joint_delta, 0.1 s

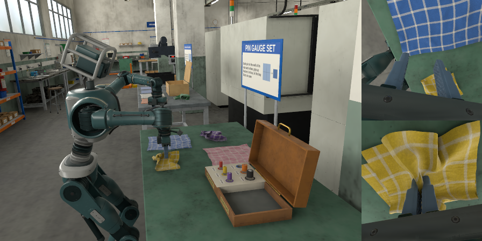R joints 90 14 -106 101 -93 74 -93, 385 4 43, 0 1 -100, 1 -100 -1, 3. L joints 130 63 -121 121 -73 86 -67, 371 274 208, 0 1 -100, 87 -50 -1, 40. Torso joints 367. Base. Camera 276 -1463 634, 13 96 -26, 99 -15 -5

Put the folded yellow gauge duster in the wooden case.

R502499502498505504495497 B500500500
